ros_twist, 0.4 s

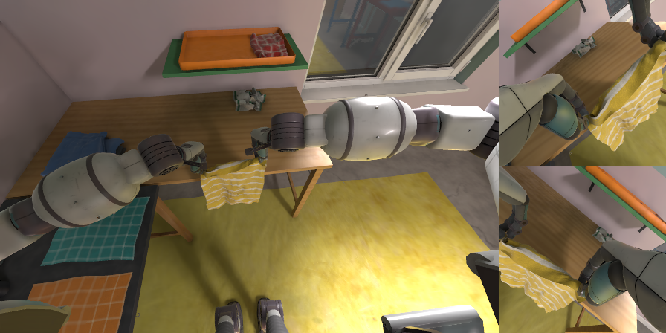R 539 -89 202, -2 0 -100, 98 19 -2, 0, tips 21 53 151, 28 70 154, 6 67 153. L 531 141 167, -2 0 -100, -99 16 1, 0, tips 23 -54 150, 29 -75 154, 6 -70 153. Base. Head -6 54. Camera 115 -7 748, 58 -6 -81, -10 -100 0

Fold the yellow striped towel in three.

right_twist: {linear: {x: 0.060, y: 0.003, z: -0.114}, angular: {x: 0.01, y: -0.05, z: -0.01}}
right_gripper: {position: 0.000}
right_thumb: {thumb_x: 0.000, thumb_y: 0.000, thumb_z: 0.000}
right_index: {index_x: 0.000, index_y: 0.000, index_z: 0.000}
right_middle: {middle_x: 0.000, middle_y: 0.000, middle_z: 0.000}
left_twist: {linear: {x: 0.044, y: 0.001, z: -0.090}, angular: {x: 0.00, y: -0.05, z: 0.00}}
left_gripper: {position: 0.000}
left_thumb: {thumb_x: 0.000, thumb_y: 0.000, thumb_z: 0.000}
left_index: {index_x: 0.001, index_y: 0.003, index_z: 0.001}
left_middle: {middle_x: 0.000, middle_y: 0.000, middle_z: 0.000}
cmd_vel: {linear: {x: 0.000, y: 0.000}, angular: {z: 0.000}}
head: {pan: 0.00, tilt: 0.00}
